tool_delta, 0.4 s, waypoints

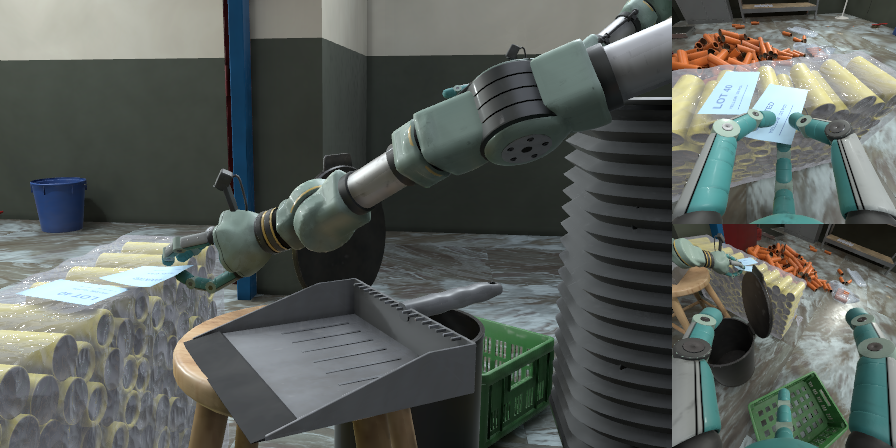R 261 53 1304, -89 42 -20, -9 27 96, 142, tips 0 -82 147, 71 41 147, -71 41 147. L -224 241 942, -87 35 35, 16 -46 87, 18, tips 0 15 147, 17 -10 146, -14 -8 147. Camera 722, 0 19 98, 100 0 0

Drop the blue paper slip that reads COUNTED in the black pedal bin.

R500500500500500500500 L497498499501498499486t500492500i495503500m508505500
